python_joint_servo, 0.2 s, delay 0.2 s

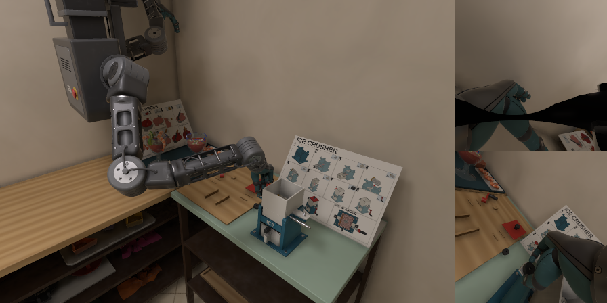R joints -31 35 41 107 68 -68 -48, 352 -560 1018, 5 -11 -99, 92 39 1, 16, tips 16 25 125, 16 69 125, 7 44 70, -10 41 62. L joints 103 -20 53 87 -64 -115 -54, 532 393 1544, 0 0 -100, -100 0 0, 96, tips 15 12 123, 21 -106 124, 4 -106 125, -13 -107 122. Torso joints 616. Base. Camera -262 -1113 1551, 57 70 -42, 77 -63 0
right.servo_j([-0.537, 0.612, 0.720, 1.875, 1.182, -1.182, -0.845])
right.gripper.move(0.016)
right.move_thumb(0.016, 0.025, 0.125)
right.move_index(0.016, 0.069, 0.125)
right.move_middle(0.007, 0.044, 0.070)
right.move_ring(-0.010, 0.041, 0.062)
left.servo_j([1.806, -0.344, 0.923, 1.520, -1.115, -2.011, -0.944])
left.gripper.move(0.096)
left.move_thumb(0.015, 0.012, 0.123)
left.move_index(0.021, -0.106, 0.124)
left.move_middle(0.004, -0.106, 0.125)
left.move_ring(-0.013, -0.107, 0.122)
torso.move(0.616)
base.move(0.000, 0.000, 0.000)

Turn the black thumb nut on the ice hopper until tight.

right.gripper.move(0.003)
right.move_thumb(0.000, 0.035, 0.125)
right.move_index(0.031, 0.059, 0.125)
right.move_middle(0.007, 0.044, 0.069)
right.move_ring(-0.010, 0.041, 0.061)
